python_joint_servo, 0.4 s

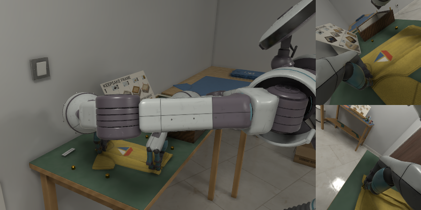R joints 95 13 -79 108 73 -65 -11, 503 263 22, 0 1 -100, -17 98 1, 0, tips 21 49 153, 30 61 154, 8 63 155. L joints -55 126 69 80 132 -54 -72, 789 318 21, 1 0 -100, -18 98 0, 0, tips 21 -44 154, 30 -63 155, 4 -62 154. Torso joints 371. Base. Camera -72 1013 637, 58 -74 -34, -78 -62 3
right.servo_j([1.664, 0.223, -1.379, 1.877, 1.281, -1.133, -0.193])
right.gripper.move(0.000)
right.move_thumb(0.021, 0.049, 0.153)
right.move_index(0.030, 0.061, 0.154)
right.move_middle(0.008, 0.063, 0.155)
left.servo_j([-0.964, 2.196, 1.203, 1.400, 2.301, -0.950, -1.258])
left.gripper.move(0.000)
left.move_thumb(0.021, -0.044, 0.154)
left.move_index(0.030, -0.063, 0.155)
left.move_middle(0.004, -0.062, 0.154)
torso.move(0.371)
base.move(0.000, 0.000, 0.000)

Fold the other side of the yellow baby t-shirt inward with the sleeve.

right.servo_j([1.668, 0.227, -1.373, 1.884, 1.288, -1.140, -0.189])
right.move_thumb(0.028, 0.093, 0.130)
right.move_index(0.028, 0.031, 0.139)
right.move_middle(0.007, 0.047, 0.146)
left.servo_j([-0.957, 2.196, 1.203, 1.403, 2.301, -0.954, -1.253])
left.move_thumb(0.028, -0.094, 0.130)
left.move_index(0.028, -0.030, 0.139)
left.move_middle(0.007, -0.047, 0.146)
